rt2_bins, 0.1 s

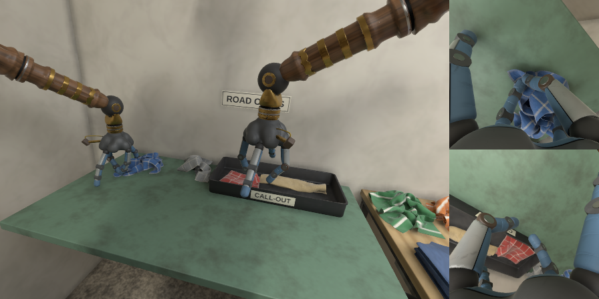R 579 -161 169, 0 0 -100, 17 99 0, 36, tips 0 -28 179, 146 0 158, 0 27 179, -146 0 157. L 689 445 19, 1 0 -100, 10 99 0, 0, tips 0 7 179, 118 0 176, 1 -6 179, -116 0 177. Base. Camera -42 -196 485, 90 22 -36, 26 -96 6

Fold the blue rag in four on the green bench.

0 128 128 128 128 128 128 208 128 128 128 128 128 128 128 128 128 128 128 128 128 129 130 128 128 128 255 128 128 128 128 128 128 128 128 128 128 128 128 128 128 128
